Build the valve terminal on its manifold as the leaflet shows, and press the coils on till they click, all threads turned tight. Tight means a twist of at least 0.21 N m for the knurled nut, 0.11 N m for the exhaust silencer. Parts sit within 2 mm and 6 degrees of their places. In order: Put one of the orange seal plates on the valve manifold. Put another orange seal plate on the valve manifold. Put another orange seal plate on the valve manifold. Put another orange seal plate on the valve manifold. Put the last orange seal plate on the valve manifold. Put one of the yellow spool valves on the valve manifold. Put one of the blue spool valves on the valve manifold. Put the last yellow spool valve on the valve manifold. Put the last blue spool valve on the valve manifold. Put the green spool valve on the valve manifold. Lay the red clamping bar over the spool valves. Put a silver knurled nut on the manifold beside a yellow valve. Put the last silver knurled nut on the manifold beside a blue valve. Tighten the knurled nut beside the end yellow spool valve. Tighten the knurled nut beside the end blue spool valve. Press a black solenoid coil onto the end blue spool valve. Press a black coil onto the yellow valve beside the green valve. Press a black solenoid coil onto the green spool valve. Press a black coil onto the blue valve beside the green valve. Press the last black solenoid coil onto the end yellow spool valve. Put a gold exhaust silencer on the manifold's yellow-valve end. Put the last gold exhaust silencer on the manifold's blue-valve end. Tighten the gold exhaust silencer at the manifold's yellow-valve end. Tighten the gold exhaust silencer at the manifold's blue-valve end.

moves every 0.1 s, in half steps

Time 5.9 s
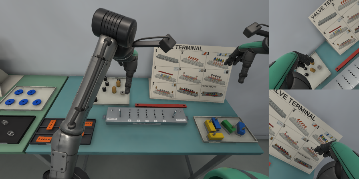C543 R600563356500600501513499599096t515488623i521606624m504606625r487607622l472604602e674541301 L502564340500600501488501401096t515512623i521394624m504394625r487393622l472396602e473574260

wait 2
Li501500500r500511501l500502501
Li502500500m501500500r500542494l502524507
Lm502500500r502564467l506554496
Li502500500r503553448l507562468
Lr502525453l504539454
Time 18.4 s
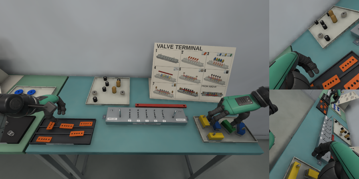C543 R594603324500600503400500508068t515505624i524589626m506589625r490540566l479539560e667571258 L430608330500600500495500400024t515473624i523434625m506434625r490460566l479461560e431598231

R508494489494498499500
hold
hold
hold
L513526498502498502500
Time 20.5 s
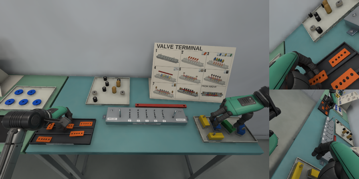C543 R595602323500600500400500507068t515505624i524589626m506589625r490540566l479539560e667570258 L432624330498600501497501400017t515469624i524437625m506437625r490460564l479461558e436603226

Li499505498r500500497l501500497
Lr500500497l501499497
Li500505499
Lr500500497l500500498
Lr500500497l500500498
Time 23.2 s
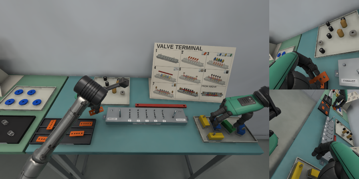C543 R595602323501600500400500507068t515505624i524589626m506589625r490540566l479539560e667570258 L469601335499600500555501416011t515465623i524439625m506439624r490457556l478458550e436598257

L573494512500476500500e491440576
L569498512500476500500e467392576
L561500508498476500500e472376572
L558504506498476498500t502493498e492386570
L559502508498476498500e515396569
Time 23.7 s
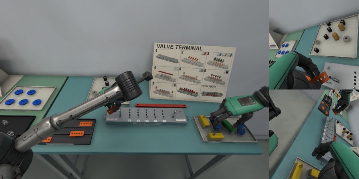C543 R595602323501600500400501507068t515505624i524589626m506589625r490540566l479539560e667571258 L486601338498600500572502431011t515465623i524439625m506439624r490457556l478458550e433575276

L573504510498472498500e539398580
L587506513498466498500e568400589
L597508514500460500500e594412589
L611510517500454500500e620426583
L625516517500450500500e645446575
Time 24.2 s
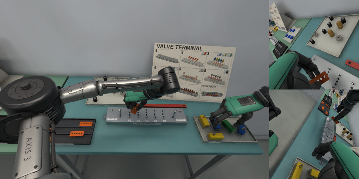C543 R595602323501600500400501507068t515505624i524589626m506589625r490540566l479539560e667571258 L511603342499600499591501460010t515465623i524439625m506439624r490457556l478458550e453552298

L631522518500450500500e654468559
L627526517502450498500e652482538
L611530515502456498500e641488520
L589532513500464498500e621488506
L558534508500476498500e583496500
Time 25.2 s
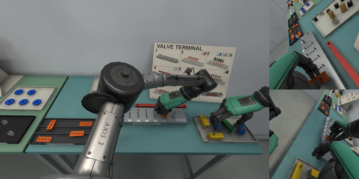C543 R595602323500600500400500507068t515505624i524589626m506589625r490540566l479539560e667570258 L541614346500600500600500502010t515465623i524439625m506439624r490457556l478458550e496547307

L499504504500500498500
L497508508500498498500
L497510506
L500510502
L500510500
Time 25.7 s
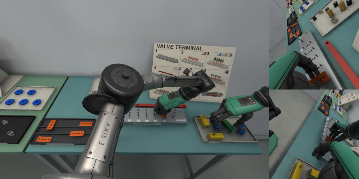C543 R595602323500600500400500507068t515505624i524589626m506589625r490540566l479539560e667570258 L541616347501600500600499503011t515465623i524439625m506439624r490457556l478458550e497548307

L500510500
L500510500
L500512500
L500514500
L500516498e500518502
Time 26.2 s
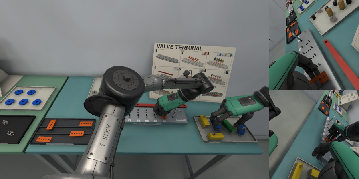C543 R595602323500600500400500507068t515505624i524589626m506589625r490540566l479539560e667570258 L541618348501600501600499503010t516465623i524439625m506439624r490457556l478458550e497549307

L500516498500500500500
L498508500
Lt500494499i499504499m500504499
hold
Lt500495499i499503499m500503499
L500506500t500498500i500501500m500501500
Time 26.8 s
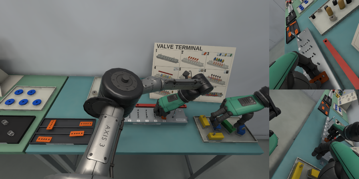C543 R595602323500600500400500507068t515505624i524589626m506589625r490540566l479539560e667571258 L541619347501600501600499503010t516465623i523439625m506439625r490457556l478458550e496551307

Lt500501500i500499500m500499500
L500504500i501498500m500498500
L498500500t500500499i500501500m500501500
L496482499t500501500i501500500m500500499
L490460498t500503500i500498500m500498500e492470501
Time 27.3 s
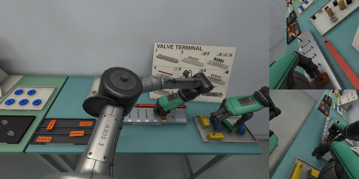C543 R595602323500600500400500507068t515505624i524589626m506589625r490540566l479539560e667571258 L541617347501600501600499503012t516466623i524438625m506438625r490457556l478458550e496550307

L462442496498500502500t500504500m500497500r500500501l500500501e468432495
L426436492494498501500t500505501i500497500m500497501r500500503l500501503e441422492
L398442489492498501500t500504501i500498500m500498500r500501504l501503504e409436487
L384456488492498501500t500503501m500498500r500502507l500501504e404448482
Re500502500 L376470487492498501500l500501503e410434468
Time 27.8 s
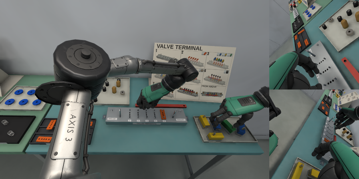C543 R595602323500600500400500507068t515505624i524589626m506589625r490540566l479539560e667571258 L519603345501600496600499504022t515471624i524435625m506434625r491459562l478460555e479535305

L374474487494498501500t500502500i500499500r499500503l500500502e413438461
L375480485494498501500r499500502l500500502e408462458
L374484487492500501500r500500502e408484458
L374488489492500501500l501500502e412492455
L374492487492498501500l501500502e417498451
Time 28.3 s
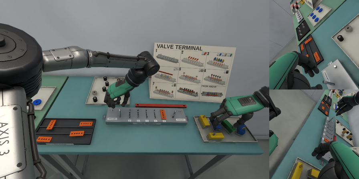C543 R595602323500600500400500507068t515505624i524589626m506589625r490540566l479539560e667571258 L490599342501600491600499505024t515473624i524434625m506434625r490459565l478460557e456525294

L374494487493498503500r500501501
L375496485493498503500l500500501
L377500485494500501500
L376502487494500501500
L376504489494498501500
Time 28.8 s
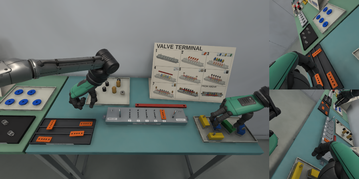C543 R595602323500600500400500507068t515505624i524589626m506589625r490540566l479539560e667571258 L454599337501599485600500506024t515473624i524434625m506434625r490460566l478461559e436528279

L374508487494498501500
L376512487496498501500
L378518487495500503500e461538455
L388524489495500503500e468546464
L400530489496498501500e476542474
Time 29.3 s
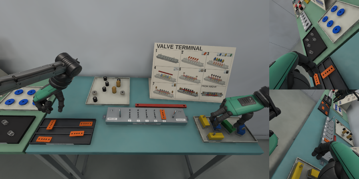C543 R595602323500600500400500507068t515505624i524589626m506589625r490540566l479539560e667571258 L423604334501598479600500507024t515473624i524434625m506434625r490460566l478461559e425537267

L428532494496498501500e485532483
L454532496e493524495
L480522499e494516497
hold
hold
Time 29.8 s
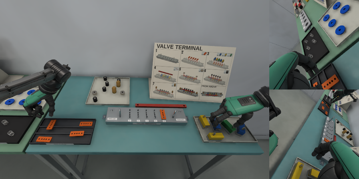C543 R595602323500600500400500507068t515505624i524589626m506589625r490540566l479539560e667571258 L414609333501597478600501507024t515473624i524434625m506434625r490460566l478461559e422543264

hold
hold
hold
L502528502500490502500
L501554504499482504500
R500500500 L500566498497486504500
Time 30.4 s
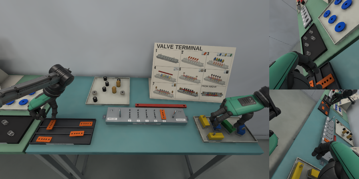C543 R595602323500600500400500507068t515505624i524589626m506589625r490540566l479539560e667571258 L415616333501597477599503515024t515473624i524434625m506434625r490460566l478461559e424544267

L499558492
L500544488
L499528492
L501512496
hold
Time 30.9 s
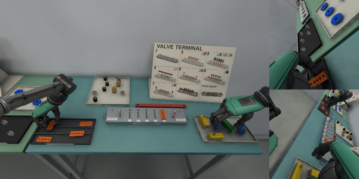C543 R595602323500600500400500507068t515505624i524589626m506589625r490540566l479539560e667571258 L414624332500597477599504516024t515473624i524434625m506434624r490460566l478461559e424547269

Lm500499501
L500504498
Lt500499500i500501500m500501501
L500502498t500496500i500504500m500503501
hold
Li500504501m500503501
Lt500497500i500504500m500504500
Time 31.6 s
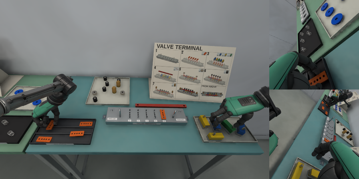C543 R595602323500600500400500507068t515505624i524589626m506589625r490540566l479539560e667571258 L414624331500597477599504516018t515470624i524437626m506436625r490460566l478461559e424547269

Lt500502500i500499500
L502502500500500498500m500505500
Lt500497499i499503499m500499500
L500502500t501490498i499506499m500500499r500499498l500500499
Lr500500497l500500497
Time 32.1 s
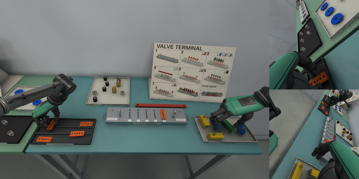C543 R595602323500600500400500507068t515505624i524589626m506589625r490540566l479539560e667571258 L415624332501597477599503516016t515469624i524439625m506438624r490460565l478461559e424547269

Lt500493498m500501500
Lt500494499r500500497
Li499505499r500500497l501499498
L500498500l501499498
L500492500
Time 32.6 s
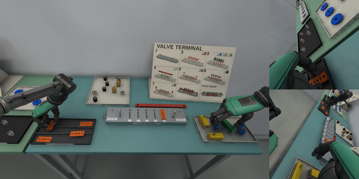C543 R595602323500600500400500507068t515505624i524589626m506589625r490540566l479539560e667571258 L415624332501597477599503516014t515468624i523439626m506438625r490460561l479460555e424547269

L500484498t501493499i500505499m500502500r500499498l500500499
L498478498i500504499m500502500
L500482500t500497499m500503499l500499499
L500492500t500497499i500503499m500503499r500499498l500499498
Lt499501501i500500501m500503501r500501507l500501506
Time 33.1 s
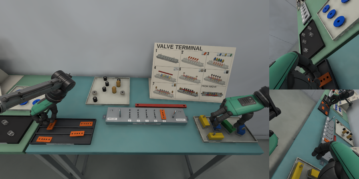C543 R595602323500600500400500507068t515505624i524589626m506589625r490540566l479539560e667571258 L415620331501597477599503516002t516460622i523445624m506442624r490459559l478459553e424546268

hold
Lt500501501i500499501m500499501r500501506l501502505
L505498497t500501501m500501500l500500502
L525490482502500500500t500498499i500502499m500502499
L530488479t500500501i500499500m500501500
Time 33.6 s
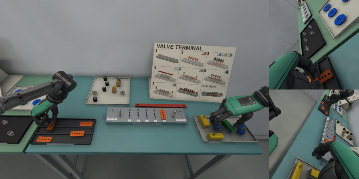C543 R595602323500600500400500507068t515505624i524589626m506589625r490540566l479539560e667571258 L418619329501598478599503516002t515462624i523445625m506444625r490460566l478461560e423546266

L518492487i500499500
L505498497500500500500t500501501
hold
hold
L490474512t500506499i500495500m500495500
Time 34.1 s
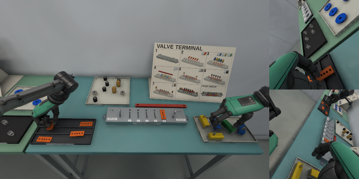C543 R595602323500600500400500507068t515505624i524589626m506589625r490540566l479539560e667571258 L419619329500598478599503516004t515463625i523444625m506443625r490460566l478461560e422546265

L480452525t500510500i500490500m500490500
L479452529500498500500
L482470521498498500500
L490486512
hold
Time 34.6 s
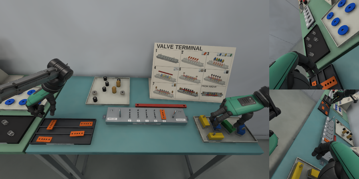C543 R595602323500600500400500507068t515505624i524589626m506589625r490540566l479539560e667571258 L415610334501597477599503517023t515472625i523434625m506434625r490460566l478461560e424544268

hold
hold
L499528504500504502500
L501554508500508502500
L500564502500506502500
L501556492e501510504
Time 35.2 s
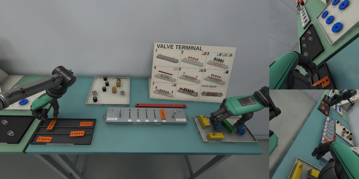C543 R595602323500600500400500507068t515505624i524589626m506589625r490540566l479539560e667571258 L414619335499597477599504513024t515472625i523434625m506433625r490460566l478461560e425546270

L500542488
L501526492
L501512496
L500506498
Lm500500501
hold
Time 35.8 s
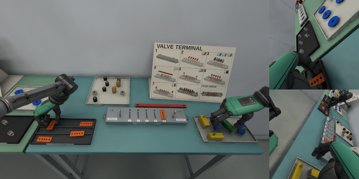C543 R595602323500600500400500507068t515505624i524589626m506589625r490540566l479539560e667571258 L414625334498597477599505513024t515472625i523434625m506434624r490460566l478461560e425547270

Lt500496500i500502500m500501501
L500504498t500494500i500504500m500503501
L500502498
Lt500494500i500504500m500504501
Lt500500499i500499500m500504500
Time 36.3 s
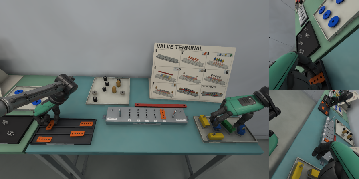C543 R595602323500600500400500507068t515505624i524589626m506589625r490540566l479539560e667571258 L414624334498597477599505513018t515469625i524436625m506435625r490460566l478461560e425547270

Lt500497499i500501500m500501500
Lt501493498i500503499m500502499r500500499l501500499
Lt501490498i500504499r500500497l501500497
Lm500503499
Lt501492498i499504499r500500497
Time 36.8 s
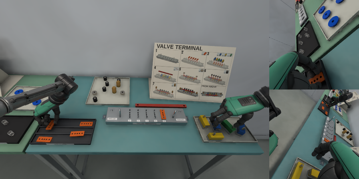C543 R595602323500600500400500507068t515505624i524589626m506589625r490540566l479539560e667571258 L415624334499597477599504513015t515466625i524436625m506436625r490460563l479461557e425547270

Lt501493498r500500497l500500498
Ll500500498
L500502498
L500498498r499499499l500499498
L498492500
L498484500
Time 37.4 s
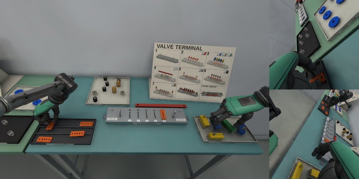C543 R595602323500600500400500507068t515505624i524589626m506589625r490540566l479539560e667571258 L414623333499597477599504513008t516462623i523440625m506438624r490459560l478460554e425547270

L500478498t500496499r500499499
Lt500495498i500502499m500502499r500499498l500500499
L500492500m500503499l500499498
Lr500499498
Lr500499498l500499498
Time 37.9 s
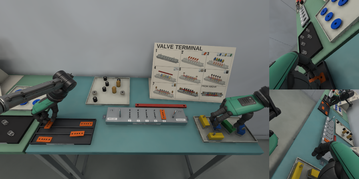C543 R595602323500600500400500507068t515505624i524589626m506589625r490540566l479539560e667571258 L414621333499597477599504513007t515461623i523440624m506437625r490458558l478459552e424547269

L504494501
L520468503502502500500t501495499r500499498
L544440505504502501500
L576432509506502501500e507474507
L602440511506502499500e516472523
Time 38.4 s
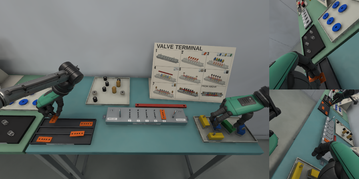C543 R595602323500600500400500507068t515505624i524589626m506589625r490540566l479539560e667571258 L426610335498598481599504512007t515461623i523440624m506437625r490457556l478458551e424544269

L617452514506504499500e524474539
L623466515504504499500e533480546
L627474517504504499500e541482556
L627478516504502499500e549480557
L627482516506502499500e561468559
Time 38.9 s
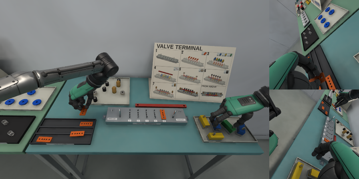C543 R595602323501600500400500507068t515505624i524589626m506589625r490540566l479539560e667571258 L458602339498599486600503509007t515461623i523440624m506437625r490457556l478458551e434538280

L629486516506502499500e571460559
L629490516506504499500e583458559
L629496516507504497500e584474555
L629498516507502497500e593474550
L628504514505502497500e596486547
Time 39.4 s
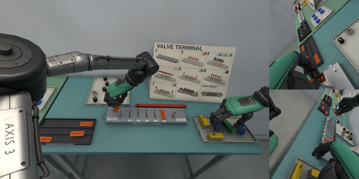C543 R595602323501600500400500507068t515505624i524589626m506589625r490540566l479539560e667571258 L492600344498600492600502507007t515461623i523440624m506437625r490457556l478458551e455529295

L627506516506504499500e600494541
L625516515506504499500e606498534
L625522517509504497500e609504529
L619530516509502497500e602516521
L600544511507502497500
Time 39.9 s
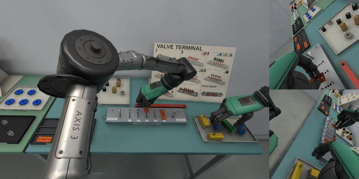C543 R595602323500600500400500507068t515505624i524589626m506589625r490540566l479539560e667570258 L524606348499600498600501504007t515461623i523440624m506437625r490457556l478458551e483530304

L574552506504502499500
L540548505504502499500
L516540503
L502522502
hold
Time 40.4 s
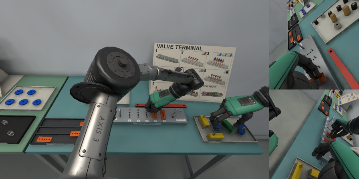C543 R595602323500600500400500507068t515505624i524589626m506589625r490540566l479539560e667571258 L531615349499600500600501503007t515461623i523440624m506437625r490457556l478458551e493538306

L498500500500502498500
hold
hold
L502500498500494500500
L504500499500490500500
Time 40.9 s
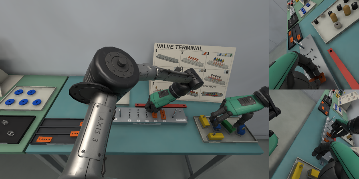C543 R595602323500600500400500507068t515505624i524589626m506589625r490540566l479539560e667571258 L532615349500600500600500505007t515461623i523440624m506437625r490457556l478458551e493538306

L502502498
L500504498
L500506500
L500508500
L498512500
